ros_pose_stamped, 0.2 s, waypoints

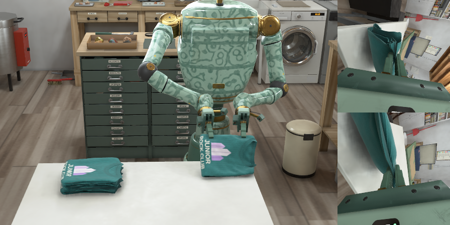R 527 -72 914, 91 9 -40, 39 4 92, 9. L 523 69 914, 91 -10 -40, 40 -5 91, 8. Base. Camera 2388 -286 1803, -92 2 -38, 2 100 1
right_pose: {position: {x: 0.5273, y: -0.0722, z: 0.9139}, orientation: {x: 0.562, y: 0.618, z: 0.407, w: 0.369}}
right_gripper: {position: 0.0086}
left_pose: {position: {x: 0.5225, y: 0.0687, z: 0.9144}, orientation: {x: 0.627, y: 0.555, z: 0.365, w: 0.406}}
left_gripper: {position: 0.0075}
base: {forward: 0.0000, left: 0.0000, turn_left: 0.000}

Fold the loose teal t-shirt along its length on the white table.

right_pose: {position: {x: 0.5426, y: -0.0723, z: 0.9287}, orientation: {x: 0.569, y: 0.625, z: 0.396, w: 0.359}}
right_gripper: {position: 0.0074}
left_pose: {position: {x: 0.5379, y: 0.0684, z: 0.9297}, orientation: {x: 0.636, y: 0.562, z: 0.356, w: 0.392}}
left_gripper: {position: 0.0068}
